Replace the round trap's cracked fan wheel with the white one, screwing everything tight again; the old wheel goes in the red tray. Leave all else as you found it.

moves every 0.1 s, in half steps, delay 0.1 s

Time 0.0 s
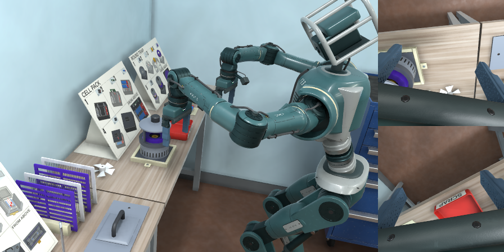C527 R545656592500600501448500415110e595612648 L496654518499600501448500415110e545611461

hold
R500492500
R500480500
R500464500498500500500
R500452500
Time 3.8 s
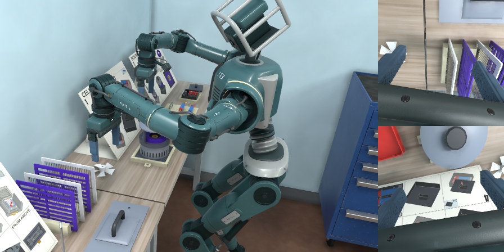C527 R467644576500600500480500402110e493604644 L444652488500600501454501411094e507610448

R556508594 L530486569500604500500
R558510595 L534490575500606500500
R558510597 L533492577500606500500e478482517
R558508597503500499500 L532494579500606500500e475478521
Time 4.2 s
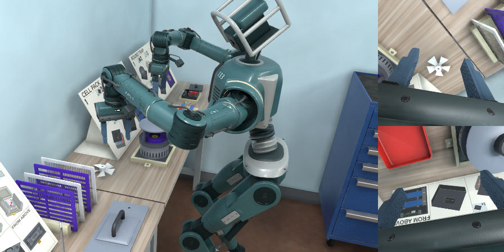C527 R479646596499600499480499402110e501606665 L450649502500600500405500468062e503609451

R558508597 L534496579501606498500e472480524
R555508591 L534500579501606498500e469484527
R545508575 L532500579503606499500e467484530
R531504553 L532498579503606499500
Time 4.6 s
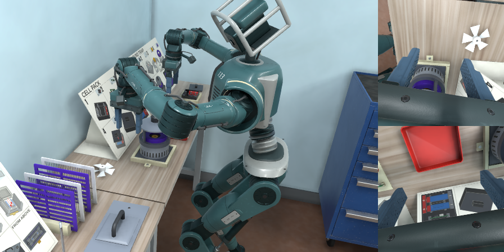C527 R491647616499600500480500402110e515609684 L457648519500600499411500545062e497604456

R515502527 L533500577503604499500
L535502577500606500500
R499500502 L533502577500604500500e460484549
L530500578503604499500e462480554
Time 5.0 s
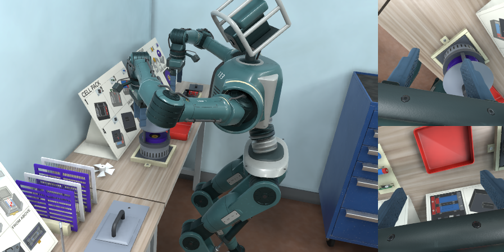C527 R493648621500600500480500402110e521611689 L465648536500600499469501595062e489602464

L532500579503606499500
L533500577503606499500
L532502574500606500500
L530502569500602500500e465500564
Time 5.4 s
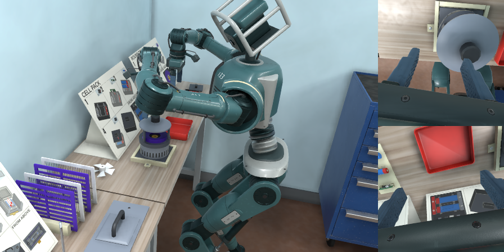C527 R493648621500600500480500402110e521610689 L472648553500600500546500589062e480599477

L523502553503588499500e477500549
L514502535503568499500e486502531
L506502517503538499500
hold
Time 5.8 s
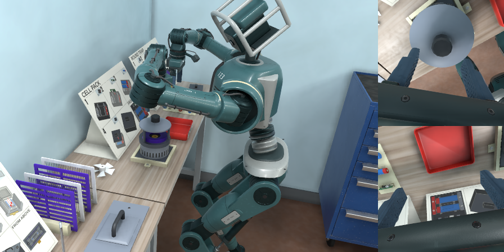C527 R493648621500600500480500402110e521611689 L476649563500600500588500548062e475599488

L500500500500500500500
hold
L500502500500500500482
L498512499500498500500
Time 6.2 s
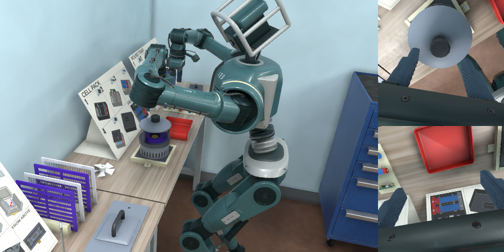C527 R493648621500600500480500402110e521611689 L476649564500600500588500547062e474599489

L498526499500496500500
L498538499500492500500
L497546501500490500500
L497540501500492500500
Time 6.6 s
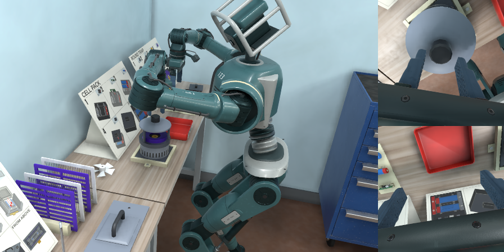C527 R493648621500600500480500402110e521611689 L476655563500600500586500550044e473602489

L500528500500494500500
L500512500
L500504500
hold
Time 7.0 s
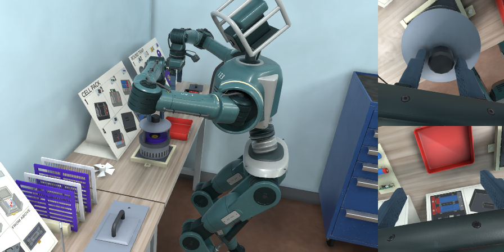C527 R493648621500600500480500402110e521611689 L475660564500600500585500553044e473605489

L500500500500500500460
L500500500500500500460
L500500500500500500460
L500500500500500500464
hold
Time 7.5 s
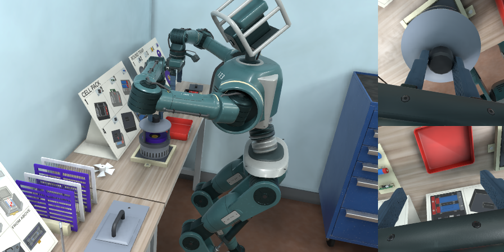C527 R493648621500600500480500402110e521611689 L475660564500600500585500553035e473605489

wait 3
L500500500500484500500
L500500500500466500500e503488499
L500500500499446502500
L500500500499428502500
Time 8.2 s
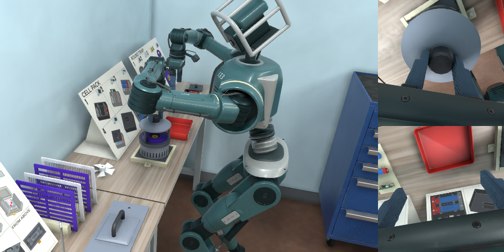C527 R493648621500600500480500402110e521610689 L475660564500600500578500562034e473604489

L500500500497408501500
L500500500497394501500e504482501
L500500500497388501500
L501500498497388501500e506478502
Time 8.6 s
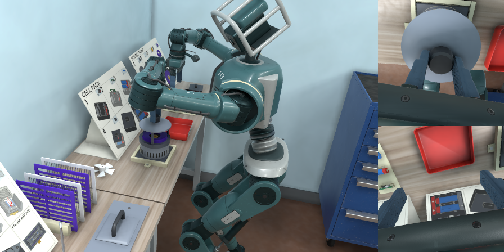C527 R493648621500600500480500402110e521610689 L475660564500600501526499597034e473602489

L501500498497388501500
L501500498496386499500e506478507
L501500498496386499500
L501500498496390499500
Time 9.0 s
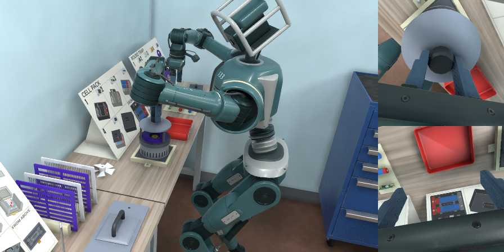C527 R493648621500600500480500402110e521611689 L475660564500600501445499584034e475598489

L501500498496388499500e506476507
L501500498496386499500
L501500498496388499500
L501500498498388499500e507478509
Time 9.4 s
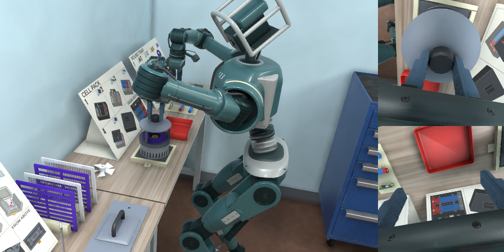C527 R493648621500600500480500402110e521610689 L475660564499600501401499516034e476593489

L501500498498388499500
L501500498498388499500e510474508
L501500498498388499500
L501500498498388499500
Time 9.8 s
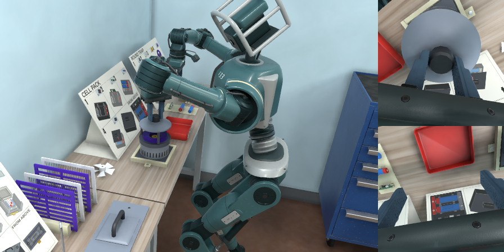C527 R493648621500600500480500402110e521610689 L475660564499600500422500438034e478588491

L501500498498386499500e512474509
L503500499498388499500
L503500499498388499500e515470512
L503500499498388499500
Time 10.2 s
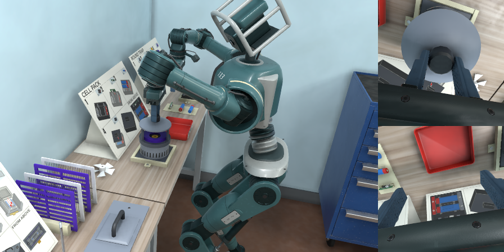C527 R493648621500600500480500402110e521611689 L475659564499600500494500400034e481583492

L503500499498388499500e516468515
L503502499498396499500
L503502499498432499500
L502502501498474499510
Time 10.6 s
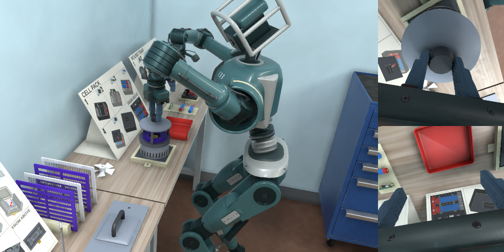C527 R493648621500600500480500402110e521610689 L475659564499600501568501426034e484577494

hold
L500500500
hold
L498498499500508500500
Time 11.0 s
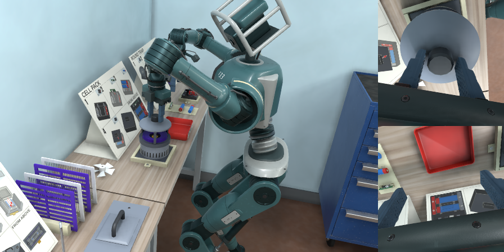C527 R493648621500600500480500402110e521610689 L475660564500600500576500435044e484576495

L500500500500544500500
L500500500501582498500e488520491
L500500500501602498500
L499500502500606500500
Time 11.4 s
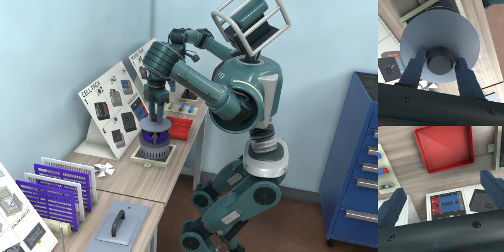C527 R493648621500600500480500402110e521610689 L475659563500600500552500415044e483578494

L499500502500608500500e486526491
L500500500501606498500
L500500500501606498500e488524491
L500500500503606499500
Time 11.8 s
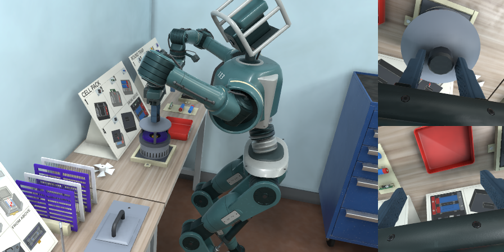C527 R493648621500600500480500402110e521611689 L475659564500600500476500403044e480584492

L500500500502606501500e492522493
L500502500500606500500
L500500500500606500500e492520499
L500500500501604498500
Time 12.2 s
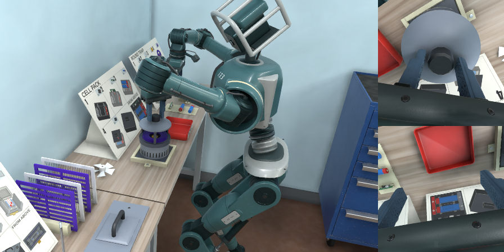C527 R493648621500600500480500402110e521611689 L475659564500600500414500448044e478590490

L500500500500604500500
L500500500500606500500e493516497
L500500500500606500500
L500500500500606500500
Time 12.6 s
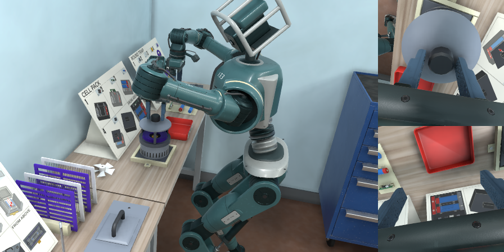C527 R493648621500600500480500402110e521610689 L475659564500600500403500524044e476594490

L500500500501606498500e494518498
L500500500501606498500
L500500500502606501500e496516499
L500500500502606501500
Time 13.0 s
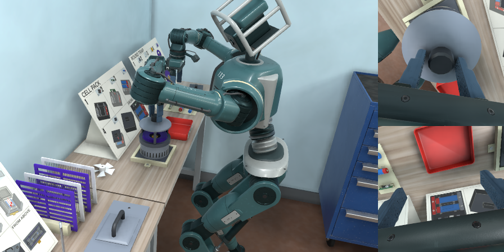C527 R493648621500600500480500402110e521610689 L475659564500600500448500585044e474598489

L500500500500608500500e496514499
L500500500500604500500
L500500500501604498500
L500500500501600498500e496512499
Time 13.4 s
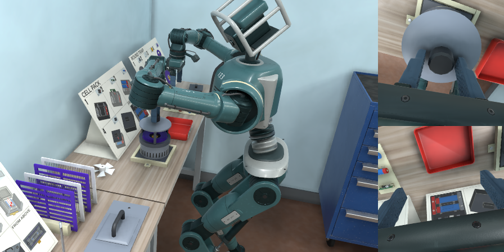C527 R493648621500600500480500402110e521611689 L475659564500600500523500597044e474601489

L498500499500562500500
hold
hold
L500500500500500500460
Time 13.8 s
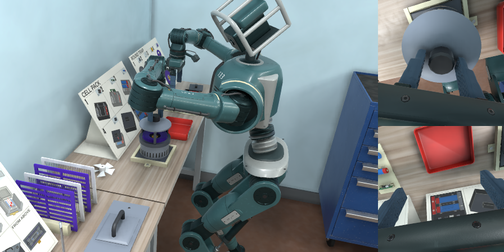C527 R493648621500600500480500402110e521610689 L475659563500600500565500576044e473603489

L502500501500500500460
L502500501500500500460
L500500500500500500464
hold
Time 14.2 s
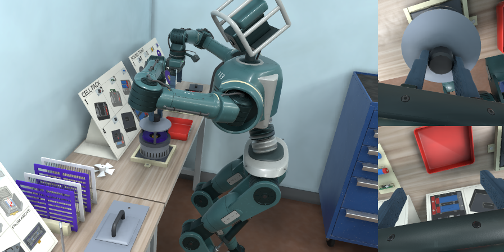C527 R493648621500600500480500402110e521610689 L475659564500600500566500576035e473603489

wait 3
L500500500500456500500
L500500500500414500500
L500500500500396500500e505484498
L500500500499396502500
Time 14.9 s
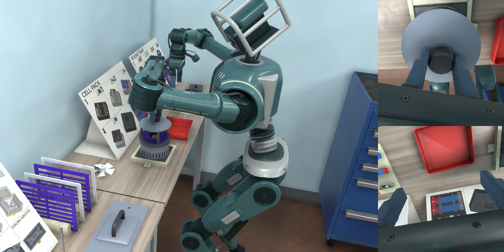C527 R493648621500600500480500402110e521610689 L475659564500600500540500592034e473603489

L500500500499396502500e506480502
L500500500497396501500
L500500500497396501500
L500502500497396501500e505480504
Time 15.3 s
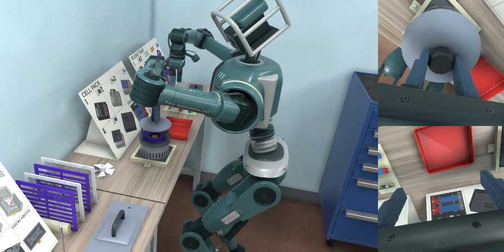C527 R493648621500600500480500402110e521610689 L475659564500600500464500593034e474599489

L501502498497396501500
L501502498498396499500e507478505
L501502498498396499500
L501502498498394499500
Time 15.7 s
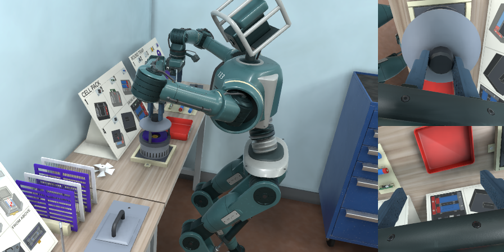C527 R493648621500600500480500402110e521610689 L475659564500600501409499541034e476595489

L501502498498394499500e508478507
L501502498496396499500
L501502498496396499500
L501502498498396499500e508478507
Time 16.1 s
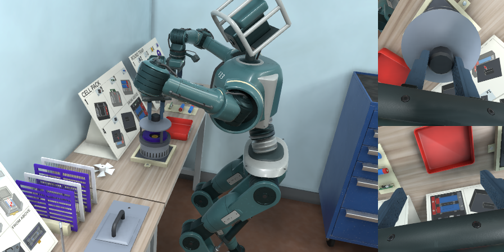C527 R493648621500600500480500402110e521610689 L475659564499600500406500465034e477590490

L501502498498396499500
L501502498498398499500
L501502498498394499500e512474513
L501502498498394499500
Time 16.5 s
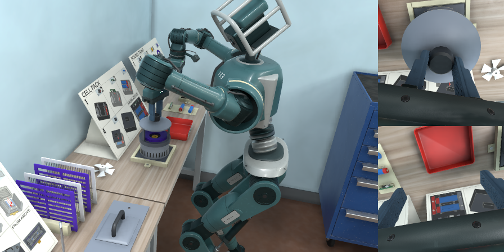C527 R493648621500600500480500402110e521610689 L475659564500600501457500410034e479586491

L501502498498396499500
L501502498498396499500e514472514
L501502498498396499500
L501502498496396499500
